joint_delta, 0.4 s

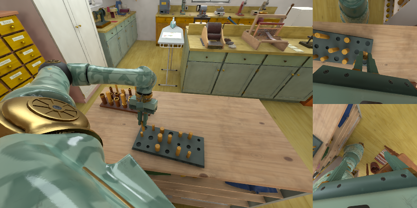R joints 142 74 -118 125 -110 121 -172, 329 -336 368, 0 1 -100, 0 -100 -1, 110. L joints 46 78 -57 121 127 -109 -78, 292 349 157, -27 -13 -95, -45 89 0, 12. Torso joints 431. Base. Camera 95 58 612, 50 51 -70, 71 -70 0

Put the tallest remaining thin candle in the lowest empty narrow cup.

L491558516448520571534488 B500500500
